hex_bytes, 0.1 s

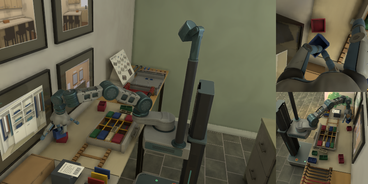R -415 832 1189, -10 98 19, 69 21 -69, 2, tips 0 -11 157, 115 0 145, 0 10 157, -115 0 145. Base. Camera 1749, 3 41 91, 100 -7 0

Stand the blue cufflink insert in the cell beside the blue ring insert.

85780580A7EC82F8EAFFF800800800800800800800800800800800800800800800
